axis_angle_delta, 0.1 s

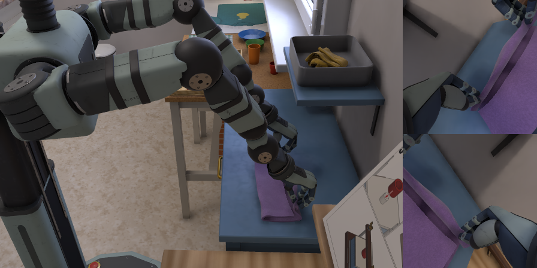R 603 -138 832, 2 -1 -100, 100 -4 2, 0, tips 13 27 104, 18 40 105, 2 37 105, -11 38 102. L 611 54 833, 0 0 -100, -97 25 0, 0, tips 14 -31 105, 21 -41 105, 3 -41 105, -10 -38 102. Base. Camera 337 -849 1537, 3 83 -56, 100 -8 -6

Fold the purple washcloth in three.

right position: -2.4 0.2 -0.2; rotation: -0.59 0.64 -0.49 0.2; thumb: 0.2 1.8 -0.6; index: -0.1 -1.0 -0.5; middle: 0.1 -0.5 -0.3; ring: 0.0 0.1 0.0
left position: -2.3 0.3 -0.3; rotation: 0.34 0.93 -0.17 0.2; thumb: 0.1 -2.1 -0.8; index: -0.5 1.0 -0.5; middle: 0.1 0.4 -0.3; ring: 0.0 0.0 0.0
base: 0.0 0.0 0.0
